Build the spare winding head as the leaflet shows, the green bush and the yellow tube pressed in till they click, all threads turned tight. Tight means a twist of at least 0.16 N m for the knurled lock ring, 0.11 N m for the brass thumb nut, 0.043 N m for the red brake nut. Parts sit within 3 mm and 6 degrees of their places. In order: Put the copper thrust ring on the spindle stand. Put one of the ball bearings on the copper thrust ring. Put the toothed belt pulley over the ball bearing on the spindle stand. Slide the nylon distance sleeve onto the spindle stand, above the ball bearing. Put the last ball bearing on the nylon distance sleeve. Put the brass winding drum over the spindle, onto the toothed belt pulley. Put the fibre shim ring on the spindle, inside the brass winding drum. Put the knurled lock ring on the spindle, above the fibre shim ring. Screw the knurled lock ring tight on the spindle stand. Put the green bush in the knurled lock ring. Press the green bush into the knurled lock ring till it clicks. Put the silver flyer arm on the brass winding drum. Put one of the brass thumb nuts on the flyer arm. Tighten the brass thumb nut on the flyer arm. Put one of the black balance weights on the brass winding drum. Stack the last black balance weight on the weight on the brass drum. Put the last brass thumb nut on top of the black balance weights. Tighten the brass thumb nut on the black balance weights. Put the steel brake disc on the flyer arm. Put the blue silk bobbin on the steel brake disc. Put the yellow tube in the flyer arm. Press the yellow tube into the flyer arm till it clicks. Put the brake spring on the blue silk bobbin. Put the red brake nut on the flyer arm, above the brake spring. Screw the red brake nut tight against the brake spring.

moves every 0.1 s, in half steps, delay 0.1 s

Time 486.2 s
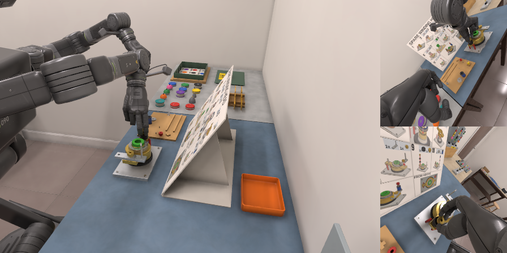C530 R463611437499600500513500401016t516532625i524564625m507562624r490543556l478542551e433552390 L449591513501600500419500558018t516477607i517430608m506456574r490460566l478461559e368573564

Ri500499500
Ri500499500
hold
R497496496500486500500
R497498496500460500500e506502479
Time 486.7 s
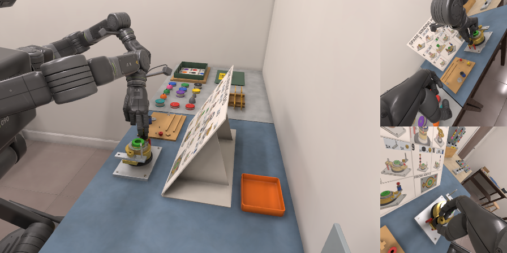C530 R464611437500600500513500401017t516531624i524564625m507563624r490543556l478542551e433553390 L449591513501600500419500558018t516477607i517430608m506456574r490460566l478461559e369573564

R498498498500432500500
R498498498500408500500
R498494498502394498500t500498501r500498502l500498502e499464429
R495498497502388500500m500501501r500498504l500498503
